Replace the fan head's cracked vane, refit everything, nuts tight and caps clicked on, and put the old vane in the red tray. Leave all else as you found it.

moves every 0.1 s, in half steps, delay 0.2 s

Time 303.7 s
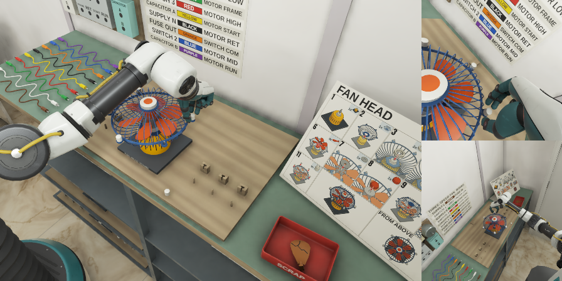C546 R488643413500600501535499594022t515528625i524565626m506565625r490541565l479539559e416605345

R500486504
R500490506
R500492508
R500494508
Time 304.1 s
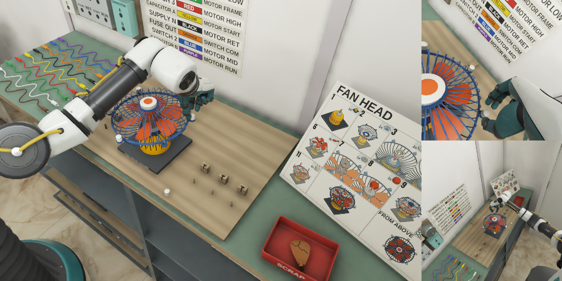C546 R489640413500600501535499594022t515528625i524565626m506565625r490540566l478539560e416604346

R502496510
R502496508
R502494508
R500496508
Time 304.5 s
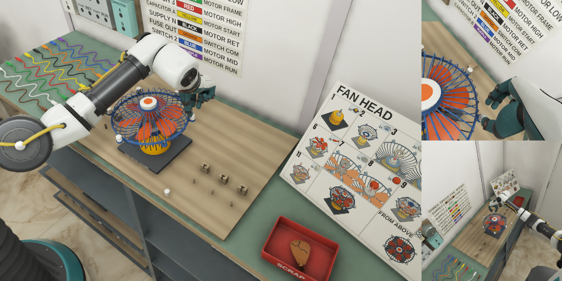C546 R489640416500600501535499594022t515528625i524565626m506565625r490540566l478539560e416603350

R500498508
R500500506
R498504502
R498504500
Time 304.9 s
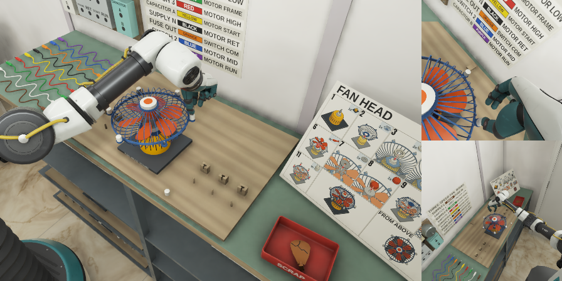C546 R490640417500600501535499594022t515528625i524565626m506565625r490540566l478539560e416603354

R496508500t499500500
R496512500
R496514500
R498516500t499500500
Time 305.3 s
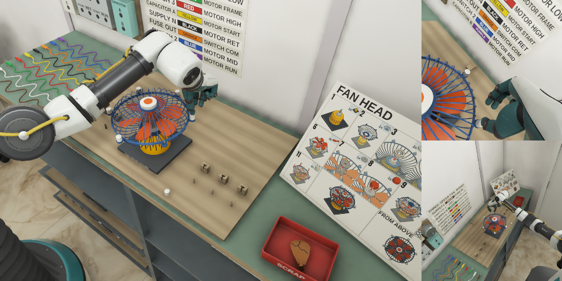C546 R490641418500600501535499594022t516528625i524565626m506565625r490540566l478539560e416602355

R498520500
R496524500
R496528500
R500500502500500500500t498499500
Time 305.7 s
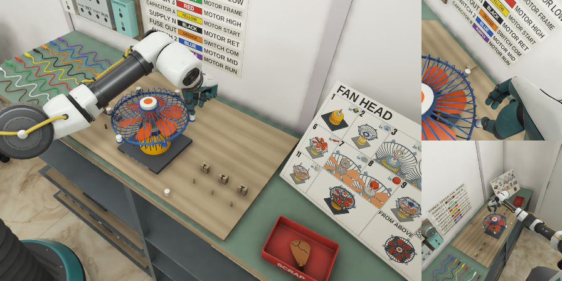C546 R491641418501600500535499594022t516529624i524565626m506565625r490540566l478539560e416602355

hold
R500500504t498498501
Rt499500501
Rt499501500
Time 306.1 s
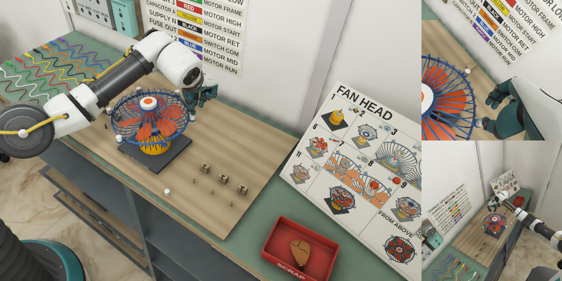C546 R491641418500600500535500594023t515528624i524565626m506565625r490540566l478539560e416602355

hold
hold
R494498498
R494494498t500499500i500501500m500501500
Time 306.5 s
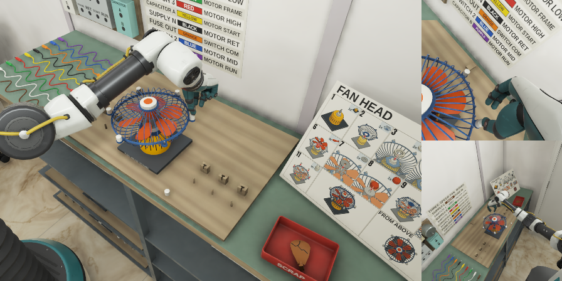C546 R491641418501600500535500594022t514528624i524565626m506565625r490540566l478539560e416602355

R494482498500502500500
R494464496500504500500t501498501
R490460488498514498500t501499500m500501500
R486470476496526496500
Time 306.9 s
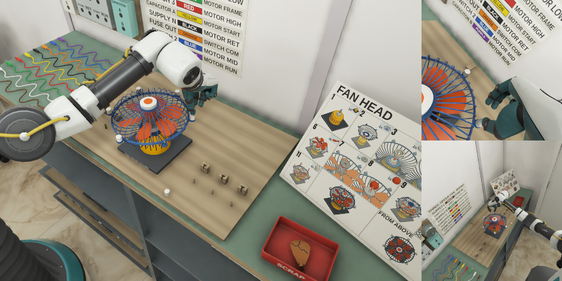C546 R491639418500600500536500593023t514528624i524566626m507566626r490540566l478539560e416602353

R481484466494534496500
R479490460494536496500
R477498452494536494500
R477504442494536494500
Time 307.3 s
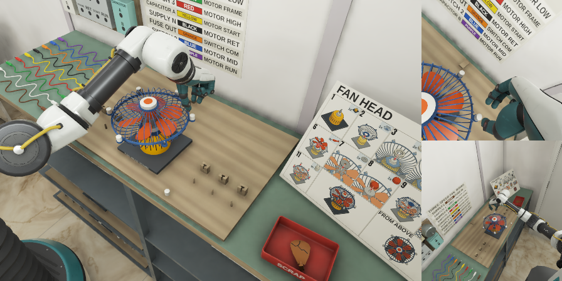C546 R488634412503600497553501585025t515527624i524566626m507567626r490540566l478539560e415607342

R475512432496536494500
R473518422496534494500
R467532419494530496500
R463548425494526502500
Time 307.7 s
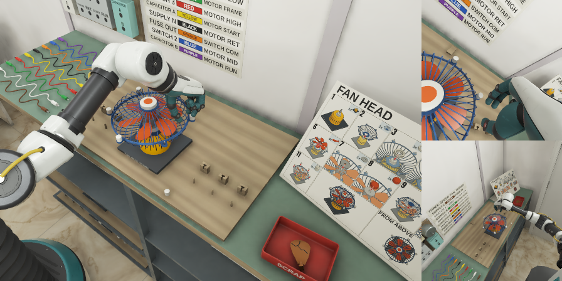C546 R484637399506599492574501567025t515527624i524566626m507567626r490540566l479539560e414604320

R459568437496522506500
R459580453498514506500
R467586459504506506500
R481588456512500506500
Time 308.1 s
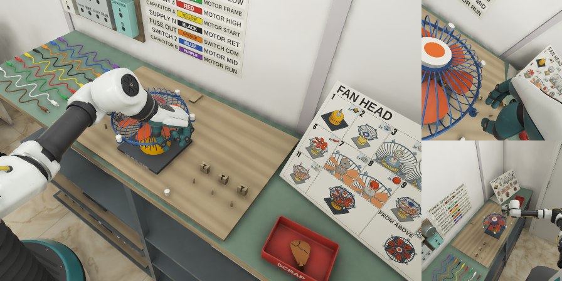C546 R476649384504599487585503553025t515527624i524566626m507567626r490540566l479539560e414593304

R495576456516494504500
R501558462518492502500
R500534474514494502500
hold
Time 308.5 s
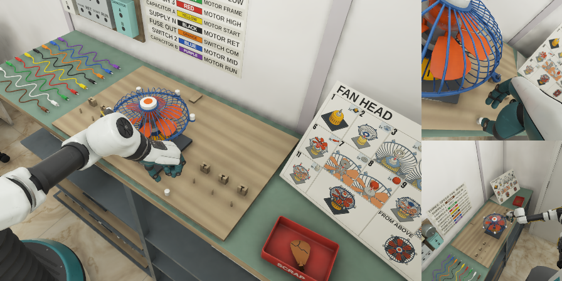C546 R473667375500600496584502554025t515527624i524566626m507567626r490540566l479539560e413588297

R498498500
R498496502
hold
hold
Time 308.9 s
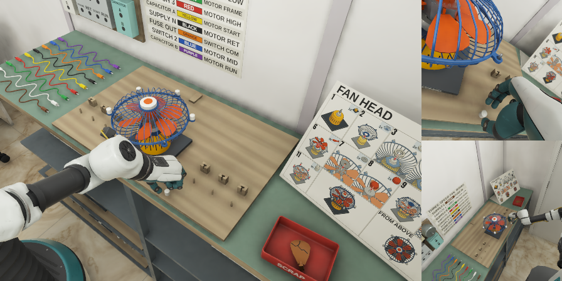C546 R473670373500600501583500556025t515527624i524566626m507567626r490540566l479539560e413588297

hold
hold
R498496502
hold
hold
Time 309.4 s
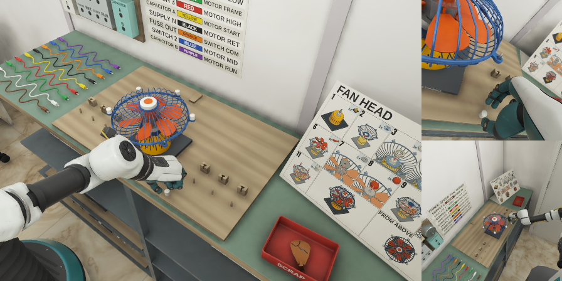C546 R473670373500600501583500556025t515527624i524566626m507567626r490540566l479539560e412588297

R498496500
hold
R498498500i500499500m500499500
R498506498t500504499i500497499m500497499l500500499
R496516498t500502500i500498500m500498500l501500500
R494522500t500504499i500498499m500498499l500500499
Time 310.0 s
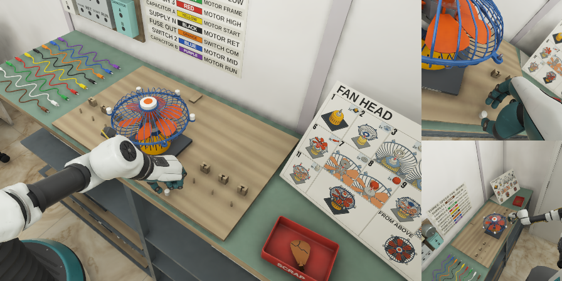C546 R473671373500600501583500556024t515527624i524566626m507566626r490540566l479539560e411590297

R496520500t500506499i500497500m500497499r500500498l500500498
R496510500t500501500i500499500m500499500r500500501l501500500
Rt500503500i500498500m500498500r500500499l501500499
Rt500497501i500502500m500501501r500500501l500500501
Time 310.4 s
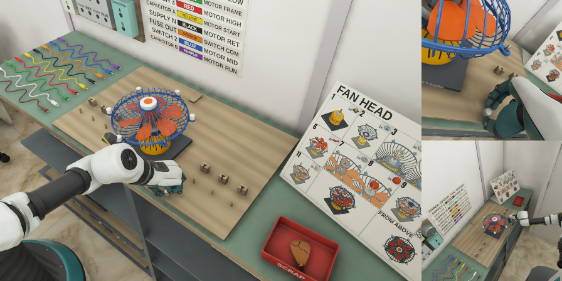C546 R473676372499600501583500556016t515532623i524563625m507563624r490540565l478539558e407599297

Rt500502501i500496500m500496500
Rl500500501
Rt500504500m500495500
Rt500505500i500496500m500496500
